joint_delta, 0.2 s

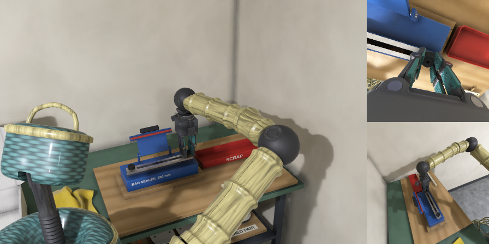R joints 122 31 67 92 117 85 14, 776 -91 954, 0 0 -100, 66 -76 0, 23. Torso joints 436. Camera -472 -502 1777, 84 28 -47, 30 -95 -3

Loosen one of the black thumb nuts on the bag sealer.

R473510541499478522245490 T499
